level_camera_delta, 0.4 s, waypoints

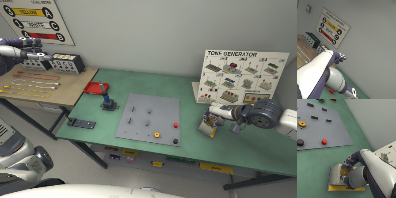R 290 517 293, 0 100 0, -54 0 84, 16, tips 16 31 124, 25 61 126, 6 62 125, -10 43 56, -22 41 51. L -335 199 372, 67 33 67, 69 6 -72, 96, tips 15 12 123, 21 -106 124, 4 -106 125, -13 -107 122, -28 -104 102. Base. Camera 1446, 0 76 65, 100 0 0

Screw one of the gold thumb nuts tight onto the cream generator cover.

R501500501500581500485t501519494i497488496m499489496r500500500l500500500 L500500500 B500500500
